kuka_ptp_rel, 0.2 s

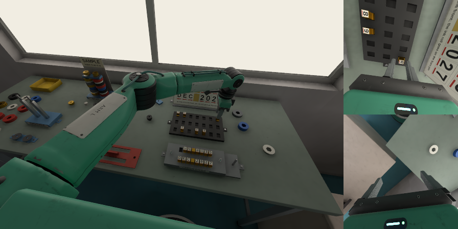R joints 99 91 -82 110 -84 106 -124, 428 -549 230, -1 -1 -100, 58 81 -1, 110. L joints 87 -8 -95 53 90 -85 -29, 656 -146 63, 0 1 -100, 100 -1 0, 30. Torso joints 623. Base. Camera 135 9 565, 69 12 -72, 17 -99 0

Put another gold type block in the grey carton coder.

L: PTP_REL {A1 -1.41, A2 -0.76, A3 -0.90, A4 -1.89, A5 -0.28, A6 1.40, A7 -1.02}
